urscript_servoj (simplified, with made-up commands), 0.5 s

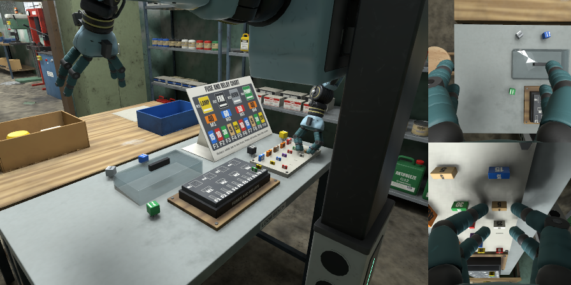R joints 39 91 -107 102 -59 24 -25, 191 -399 40, 0 38 -93, -100 0 0, 27, tips 18 -22 131, 19 22 131, -19 21 131, -19 -21 131. L joints 113 86 -110 136 -108 74 -37, 436 293 368, 45 0 -89, 0 -100 0, 112, tips 19 66 131, 19 -66 131, -19 -66 131, -19 66 131. Torso joints 861. Base. Camera -220 600 491, 62 -69 -38, -74 -67 0
right: servoj([0.6798, 1.5865, -1.8731, 1.7730, -1.0280, 0.4134, -0.4435])
right: rq_move(193)
right: set_thumb([0.018, -0.022, 0.131])
right: set_index([0.019, 0.022, 0.131])
right: set_middle([-0.019, 0.021, 0.131])
right: set_ring([-0.019, -0.021, 0.131])
left: servoj([1.9661, 1.5004, -1.9145, 2.3725, -1.8838, 1.2869, -0.6531])
left: rq_move(0)
left: set_thumb([0.019, 0.066, 0.131])
left: set_index([0.019, -0.066, 0.131])
left: set_middle([-0.019, -0.066, 0.131])
left: set_ring([-0.019, 0.066, 0.131])
set_torso([0.861])
set_base([0.000, 0.000, 0.0000])

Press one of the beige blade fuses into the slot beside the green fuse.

right: servoj([0.6800, 1.5870, -1.8726, 1.7738, -1.0311, 0.4128, -0.4405])
right: rq_move(217)
right: set_thumb([0.018, -0.017, 0.131])
right: set_index([0.019, 0.017, 0.131])
right: set_middle([-0.019, 0.014, 0.131])
right: set_ring([-0.019, -0.014, 0.131])
set_base([0.000, 0.000, -0.0002])
